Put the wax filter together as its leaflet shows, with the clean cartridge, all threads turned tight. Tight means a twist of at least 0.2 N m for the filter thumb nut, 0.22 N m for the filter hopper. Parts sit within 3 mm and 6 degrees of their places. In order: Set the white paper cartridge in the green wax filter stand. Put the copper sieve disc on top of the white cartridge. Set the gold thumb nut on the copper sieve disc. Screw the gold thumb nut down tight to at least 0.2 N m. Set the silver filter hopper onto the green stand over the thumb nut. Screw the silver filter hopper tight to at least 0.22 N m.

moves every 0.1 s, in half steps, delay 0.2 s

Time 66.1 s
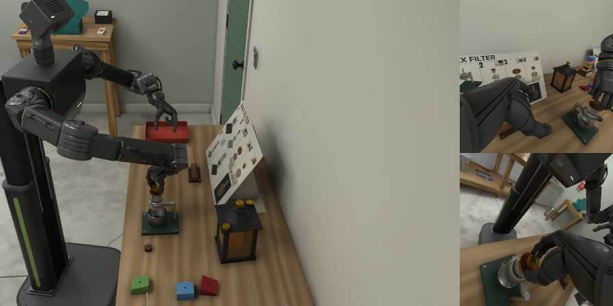C534 R454730535500600500434500575030t513518604i520560605m505561605r492534556l482533550e408660495 L454709598494571430400500508037t512495605i513427606m506463562r492467555l482468550e409711695

R496498501500510500500t500504500i500496500m500496500
R498498501500516500500t500503499i500499500m500500499r500500499l500500499
R497500499500534500500t501508497i499498499m500498498r500500497l500500498
R497500499499556498500t502515495i499495498m500494497
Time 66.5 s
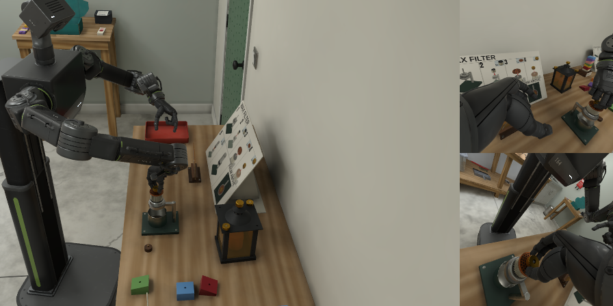C534 R454730535500600500436500577020t512523604i520556605m505556606r492534556l482533550e407660495 L454709598494571430400500508037t512495605i513427606m506463562r492467555l482468550e409711695

R496500499499588498500t502513496i499494498l501500498e441512444
R496498499499614498500t502513496i499492498m500493498r500500498l501500498e419522430
R496498499500634500500r500500498
R496498499502642499500i499492498r500500498l500500498
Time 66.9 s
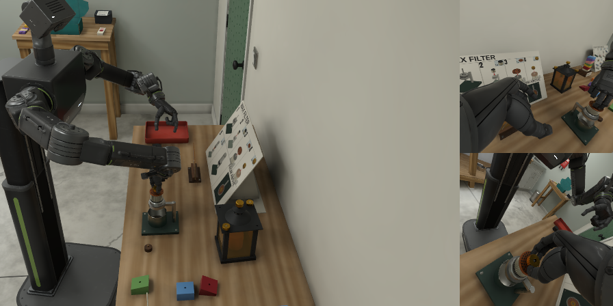C534 R454730535500600499464501593017t512526603i520557605m505556604r492534553l482533548e402660490 L454709598494571430400500508037t512495605i513427606m506463562r492467555l482468550e409711695

R496498499502640499500r500500498l500500498e415506449
R496498501501636497500e427506459
R496498501503630497500i499491498m499493498r500500498l500500498e444510471
R497498503503626497500e459522478
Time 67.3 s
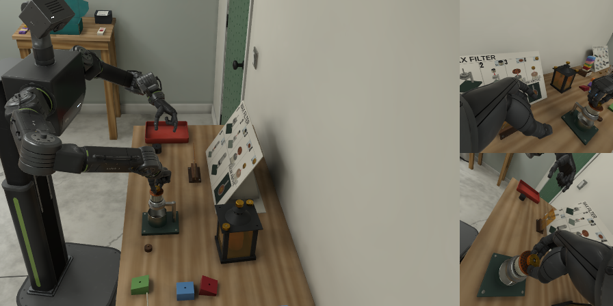C534 R453730535498600497538503592017t512527603i520557605m506556604r492533550l482533545e388662480 L454709598494571430400500508037t512495605i513427606m506463562r492467555l482468550e409711695

R497498503503626497500e482534489
R499498503501634496500t503512497r500501499l500501499
R499498503500642494500
R501498502500646494500e569504534
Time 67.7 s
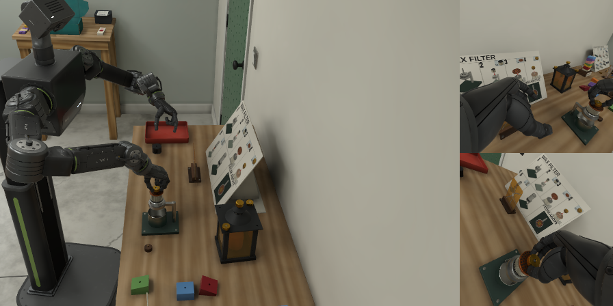C534 R453730535497600499589503546017t511527603i521556605m505556604r492533549l482533544e380665476 L454709598494571430400500508037t512495605i513427606m506463562r492467555l482468550e409711695

R501498504500648494500e597480556
R500500506499648496500t503513496r499501499l500501499e623422589
R499500504497648497500e636374631
R500498500493648498500e626350660
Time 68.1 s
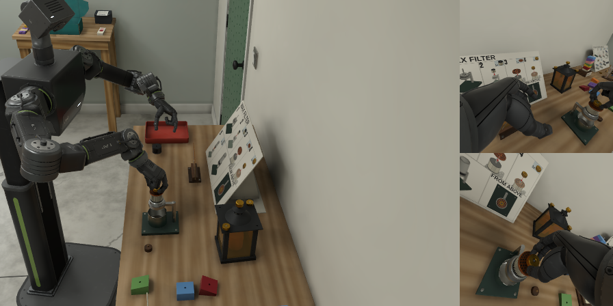C534 R453730535498600502595503469016t512526604i521556605m505555604r492534548l482534543e388666479 L454709598494571430400500508037t512495605i513427606m506463562r492467555l482468550e409711695

R501496497491650499500e607370671
R501496497492650501500t506513496r500501500e583404664
R501496497494642500500e562436644
R501496497496620499500e542458619
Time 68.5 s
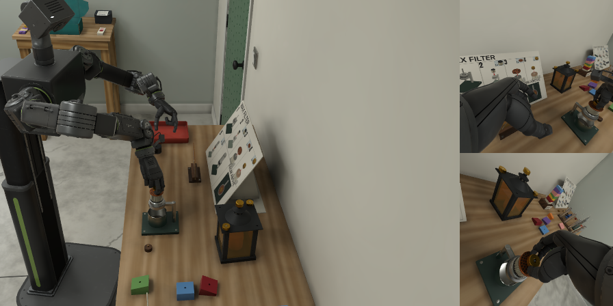C534 R453731536499600503544503410016t511527604i521556605m505555604r491535547l482535543e408647499 L454709598494571430400500508037t512495605i513427606m506463562r492467555l482468550e409711695

R501496497496590499500e528474588
R501496497497554499500
R499498498498528501500
R499498498
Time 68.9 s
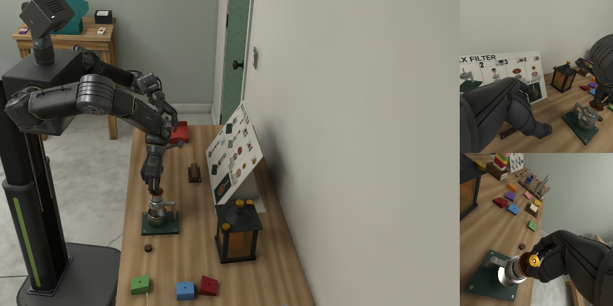C534 R453730536500600501482501402017t512526604i520556605m505554604r491536547l482535542e416638519 L454709598494571430400500508037t512495605i513427606m506463562r492467555l482468550e409711695

hold
hold
R499498498500494500500t503512496i498493498m500496499
R499498498500486500500t501505498i499497499m500498499
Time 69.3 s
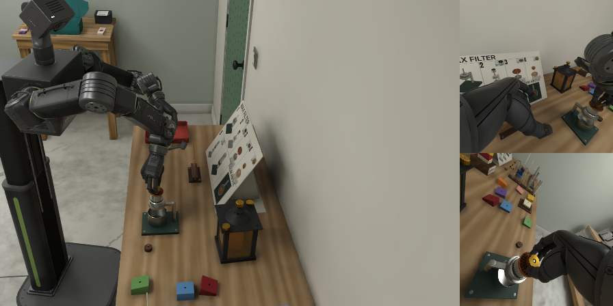C534 R453730536500600501475501403017t512526604i520556605m504554605r491536547l482535542e417637522 L454709598494571430400500508037t512495605i513427606m506463562r492467555l482468550e409711695

R499498496500464500500t500499500i501500500m500500499
R499498496500442500500t500499500i501501500m500501500
R497498497499410498500t500499500i500502500m500502500e476482468
R497498499500384500500t500499500i500503500m500503500e465488442
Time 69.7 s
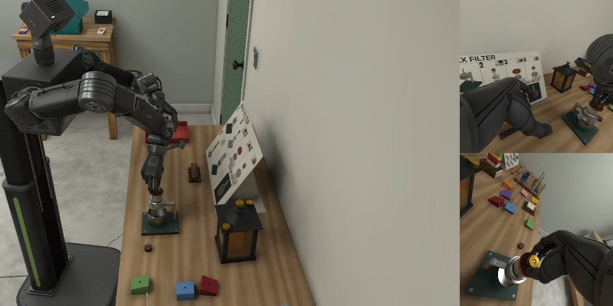C534 R454730536500600501481501402018t512525604i520556605m504555605r491536547l482535542e416637521 L454709598494571430400500508037t512495605i513427606m506463562r492467555l482468550e409711695

R496500499500364500500t500498500i500503500m500503500e453500412
R496498499500356500500i500501500m500502500e440518385
R493500498500354500500e424538363
R494498500502352499500e406568348
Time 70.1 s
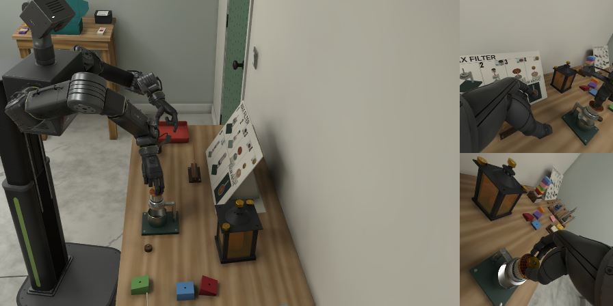C534 R454730535499600500546501411026t513521604i521559605m504558605r491536547l482535542e411634514 L454709598494571430400500508037t512495605i513427606m506463562r492467555l482468550e409711695

R494500500502352499500t500499500r500500501l500500501e392596349
R496498499501354497500t500498500m501501500r500499504l500498504e384604364
R496498495501358497500i500501500r500499503l500499503e392598395
R498498494503362497500r500499505l501499505e417574431
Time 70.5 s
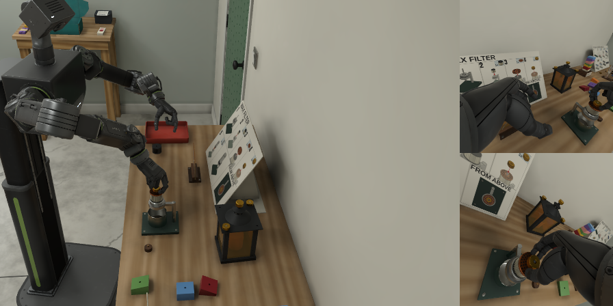C534 R453731536497600501596503472026t512521604i520559605m504559605r491536548l482535543e398643492 L454709598494571430400500508037t512495605i513427606m506463562r492467555l482468550e409711695

R500498494502370495500r500499504e447544461
R503496497504382494500e474540479
R506496498504388494500i499500500e491552486
R506496498503384497500r500500501
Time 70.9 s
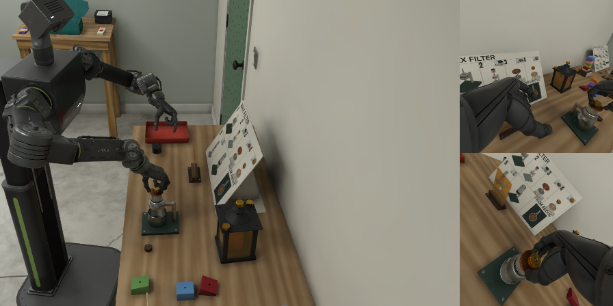C534 R452731535497600498589504545029t512519604i520560605m505560605r492534553l482533548e384655479 L454709598494571430400500508037t512495605i513427606m506463562r492467555l482468550e409711695

R502496499506374498500l500499501
R501496504506362500500
R500496506507356502500i500499500
R500496506507352502500e597518562
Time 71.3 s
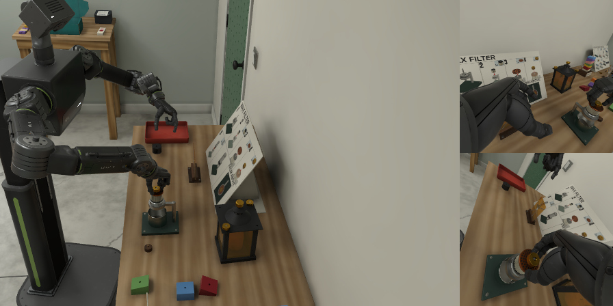C534 R453731534499600497544503590029t512519604i519561605m505560605r492534555l482533549e384662477 L454709598494571430400500508037t512495605i513427606m506463562r492467555l482468550e409711695

R498496507504354501500i501498500
R498496507504372501500e591488575
R498496507503396501500i500499500e581458578
R497496503501434502500e559450562
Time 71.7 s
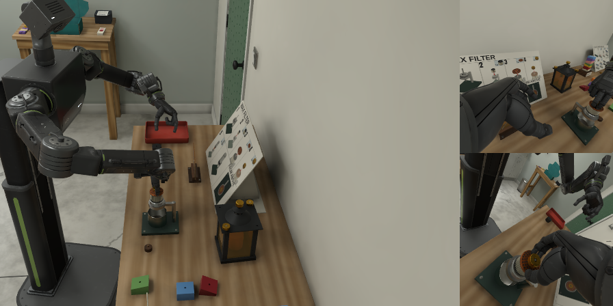C534 R454731534501600499466501594028t512519604i520560605m505560605r492534555l482532550e397667485 L454710598494571430400500508037t512495605i513427606m506463562r492467555l482468550e409712695

Ri500501500r500500501
R497496499
hold
hold
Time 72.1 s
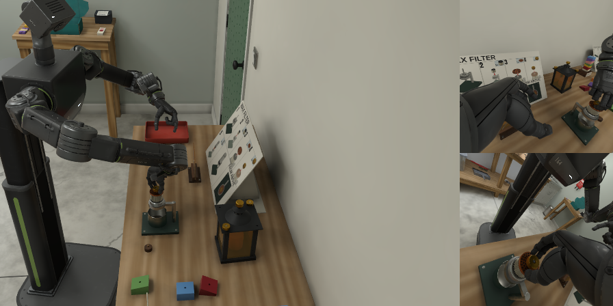C534 R454730535500600500435500576028t512519604i520560605m505560605r492534555l482532550e407661494 L454709598494571430400500508037t512495605i513427606m506463562r492467555l482468550e409711695

hold
Rt500504500i500496500m500496500
R498498501499502498500t500510500i500490500m500491500
R498498501499508498500t500502500i500499500m500500501
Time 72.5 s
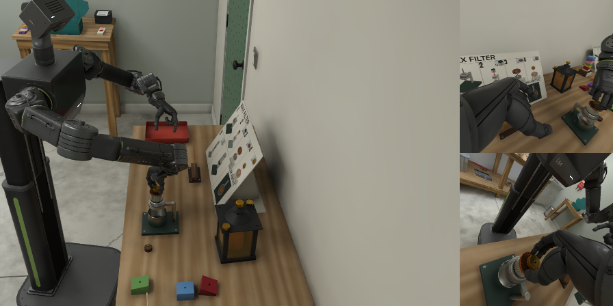C534 R454730535500600500434500575028t512519604i520560605m505560605r492534556l482532550e407660495 L454709598494571430400500508037t512495605i513427606m506463562r492467555l482468550e409711695

R498498501500516500500t501506498i499498499m500498499r500500498l500501499
R497500499500534500500t501511496i498496498m500496497l501500498
R497500499500554500500t502514495i499493498m500493497r500500497l501500498
R496500499500586500500i499493498l501500498e443516445
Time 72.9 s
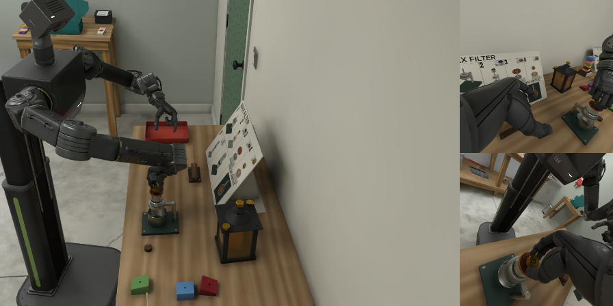C534 R454730535500600500438500579020t513525604i520557605m505557605r492534555l482533549e407660494 L454709598494571430400500508037t512495605i513427606m506463562r492467555l482468550e409711695

R496498499500616500500t502510498r500500498l500500498e422520432
R496498499500636500500t502512497i499492498m499494498r500500498l500500498e405520427
R496498499499644498500t502513496r500500498l500500498
R497498499501640497500t503513496r500500498e412508447
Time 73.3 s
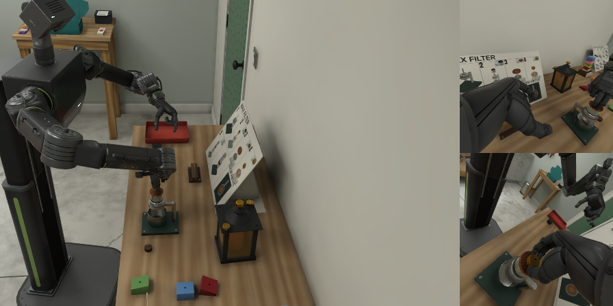C534 R454731535500600499472501596017t512526603i520556605m506556604r492534552l483533547e399661487 L454709598494571430400500508037t512495605i513427606m506463562r492467555l482468550e409711695

R498500501501636497500i498491498m500493498r500500498l500501498e430504462
R496500501503630497500e444512471
R495498504503624497500r500501498e459522478
R497498503503626497500e478534486
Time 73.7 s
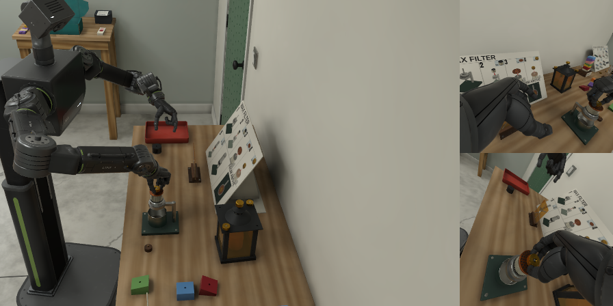C534 R453731535498600497555503584016t512527603i520557605m505555604r492534549l482533544e385662478 L454709598494571430400500508037t512495605i513427606m506463562r492467555l482468550e409711695

R499498503502634495500
R499498503500642494500
R501498502500646494500e569508536
R501498504498648494500m500494498r500501499l500501499e600480557
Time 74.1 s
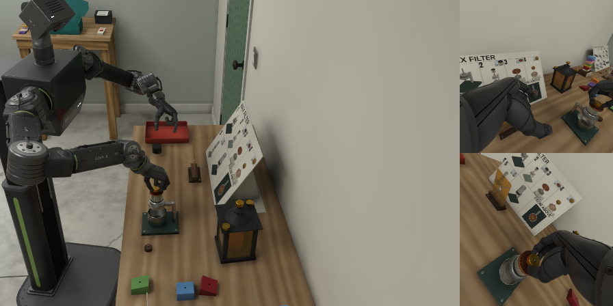C534 R453731535496600499596504529016t512527603i520557605m505555604r492535548l482534544e381666476 L454709598494571430400500508037t512495605i513427606m506463562r492467555l482468550e409711695

R500500506499648496500e626424592
R501500504497648497500e635370629
R500498500493648498500e626348660
R501496497491650499500e604366669
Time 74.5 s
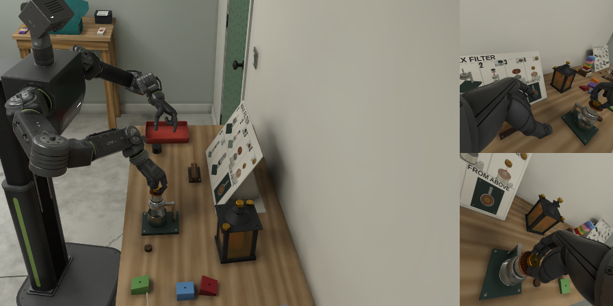C534 R453731536498600503587503451016t511527603i520556605m505555604r492535547l482535543e393664482 L454709598494571430400500508037t512495605i513427606m506463562r492467555l482468550e409711695

R501496496492650501500e581402663
R501496497494642500500e562436644
R499496498496620499500e542456617
R499496498496590499500e530476587
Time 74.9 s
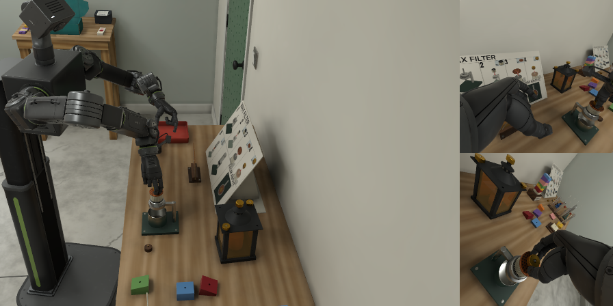C534 R453731536499600502535502406016t511526603i520556605m505555604r492535547l482535543e411643506 L454709598494571430400500508037t512495605i513427606m506463562r492467555l482468550e409711695

R499496498497556499500
hold
Rt505514496m500495499r499501500
hold
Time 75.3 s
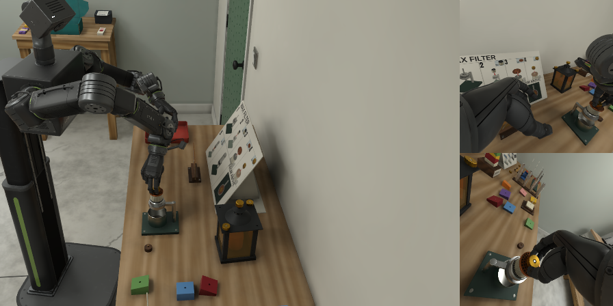C534 R454731536500600501477501403017t511526603i520555605m505555604r492535547l482535543e416637521 L454709598494571430400500508037t512495605i513427606m506463562r492467555l482468550e409711695

hold
R499498498500494500500t504512496i499493498m500496498
R499498498500484500500t501505498i500497499m500499499
R499498498500464500500t500499500i500501500m500501500
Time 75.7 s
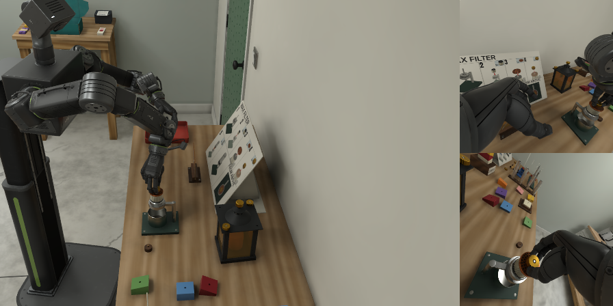C534 R453730536500600501475501403017t511526604i520555605m505555605r491536547l482535543e417637522 L454709598494571430400500508037t512495605i513427606m506463562r492467555l482468550e409711695

R497498497500442500500t500499500i500501500m500501500
R497498497500410500500t500499500i500502500m500502500
R497500497500384500500t500499500i500502500m500502500e466488444
R496500499500366500500t499498500i500503500m500503500e455502412
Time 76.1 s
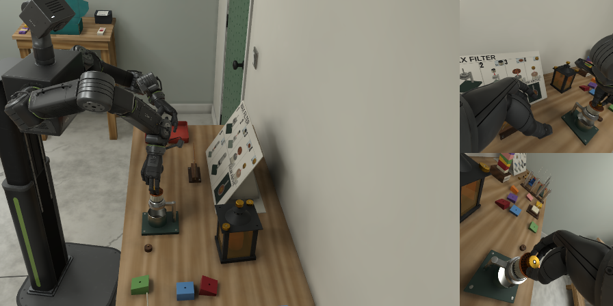C534 R454730536500600501496501400021t512523604i520557605m505556605r491536547l482535543e415636521 L454709598494571430400500508037t512495605i513427606m506463562r492467555l482468550e409711695

R494500500500356500500i500501500e442522385
R494500500500354500500e426544364
R494500500502352499500r500499501l500500501e407570350
R496498499501352497500t501499500r500500501l501498502e389594348
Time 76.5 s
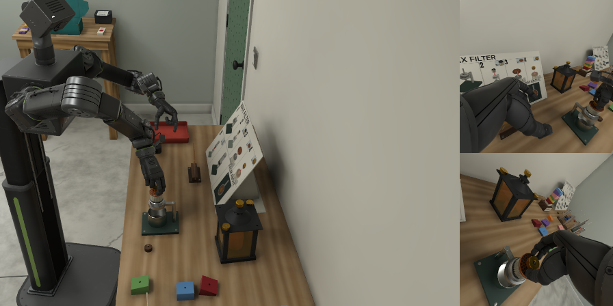C534 R454731535499600501563501422026t511521604i520559605m505559605r491536547l482535543e409635509 L454709598494571430400500508037t512495605i513427606m506463562r492467555l482468550e409711696

R497498497501352497500t501498500i500501500r501498503l500499504e382604365
R496498495501356497500m501501500r500499502l500499503e392600395
R498500494501362497500r500498503e417572431
R499498496503372497500r500499503l500500501e449542462
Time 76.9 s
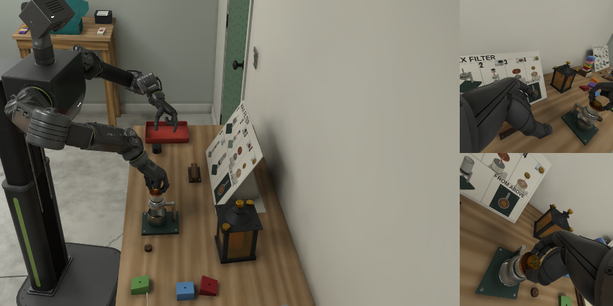C534 R453731536497600500600503492027t512520604i520559605m505559605r492535550l482533546e394647487 L454709598494571430400500508037t512495605i513427606m506463562r492467555l482468550e409711695

R503498497504382494500l501500501e471536478 L499500503
R506498498505388496500l501500501e494550489
R506500498503384497500r500500501l500500501
R502498499504374499500l500500501
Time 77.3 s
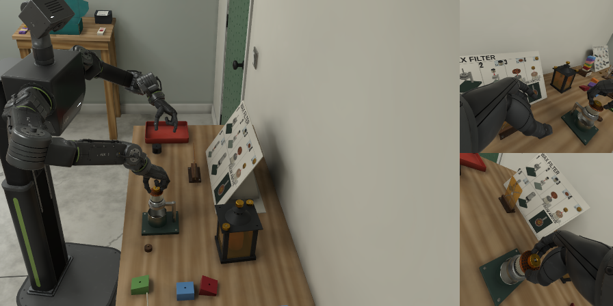C534 R453731535498600498581503558029t512519604i520560605m506560605r492534553l482533547e383656478 L454709598494571430400500508037t512495605i513427606m506463562r492467555l482468550e409711695

R499498503506362500500
R498498505507356502500
R498498507507352502500e594522559
R498498507505354502500i500498500
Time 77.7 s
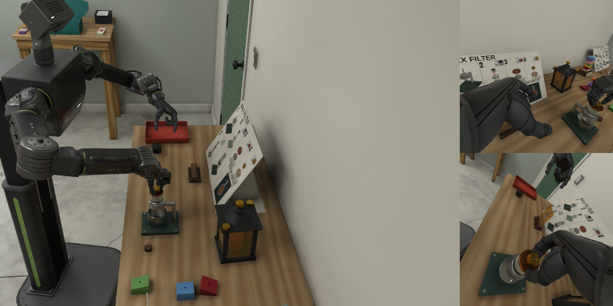C534 R454731534499600497526503597029t512519604i520561605m506560605r492534553l482533548e386664479 L454709598494571430400500508037t512495605i513427606m506463562r492467555l482468550e409711695

R498498507504372501500e593486576
R498498507503396501500e581458578
R499496503501432502500e559454562
R498496501
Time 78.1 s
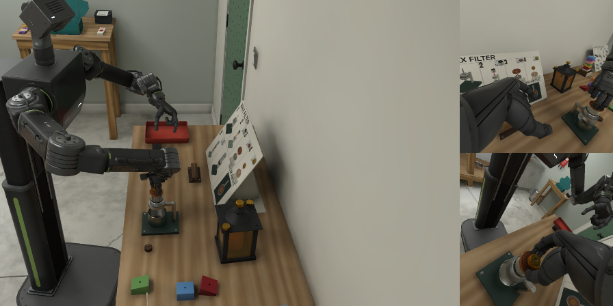C534 R454731535501600500452500588028t512519604i520559605m506560605r492534553l482533548e400667488 L454709598494571430400500508037t512495605i513427606m506463562r492467555l482468550e409711695

Ri500501500r500500501l500500501
hold
Rr500500501
Rr500500501l501500501
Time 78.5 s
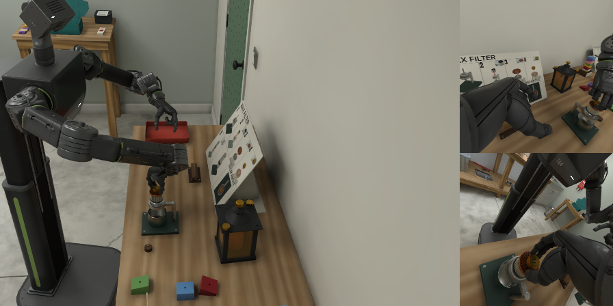C534 R454731535500600500434500575028t512519604i520560605m506560605r492533554l482533549e407661495 L454709598494571430400500508037t512495605i513427606m506463562r492467555l482468550e409711695

Rt501503500i500496500m500496500
R498498501499504498500t501509500i500490500m500490500
R498498501499506498500t501502500i500499500m500499500
R498498501500512500500t501507499i499498499m499498499r500500499l500500499
R497500499500522500500t501513496i499494498m499495497r500500497l500500498
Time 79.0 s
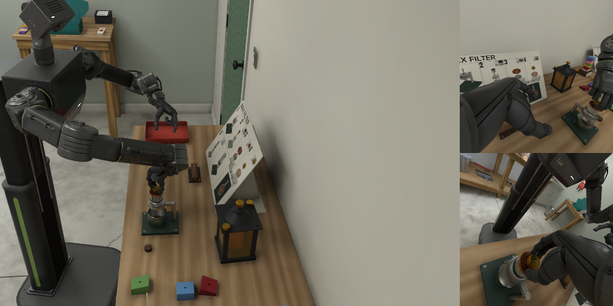C534 R454731535500600500434500575025t512520604i520558605m506558605r492533555l482533550e407661495 L454709598494571430400500508037t512495605i513427606m506463562r492467555l482468550e409711695

R498500501500540500500t502518493i499491497m499491496e481496481
R498500501500568500500t502516494l500500498
R496498499500598500500t502517494i498488497m500491497r500500498l501500498e433516438
R496498499499624498500r500500498
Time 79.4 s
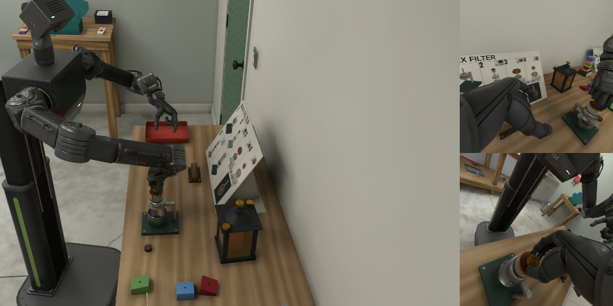C534 R454731535500600499442501582017t512526603i520556605m505556604r492533553l482533548e406661493 L454709598494571430400500508037t512495605i513427606m506463562r492467555l482468550e409711695

R496498499499638498500r500500498l500500498e403522427
R497498499501642497500t504518494r500500498l500500498
R497500499501638497500e421500455
R497500499503632497500r500501498l500501498
